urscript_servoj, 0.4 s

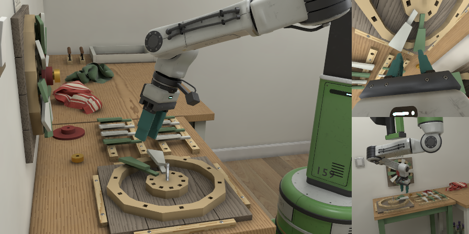R joints -27 87 111 105 -66 -57 -7, 762 -213 104, 26 -21 -94, 95 20 22, 41. Torso joints 479. Base. Camera 1448 436 483, -73 -60 -33, -64 77 2
servoj([-0.4666, 1.5197, 1.9391, 1.8278, -1.1533, -0.9875, -0.1252])
rq_move(144)
set_torso([0.479])
set_base([0.000, 0.000, 0.0000])

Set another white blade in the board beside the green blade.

servoj([-0.2224, 1.4153, 1.8644, 2.0292, -0.9846, -1.4452, -1.0073])
rq_move(140)
set_base([0.000, 0.000, 0.0001])
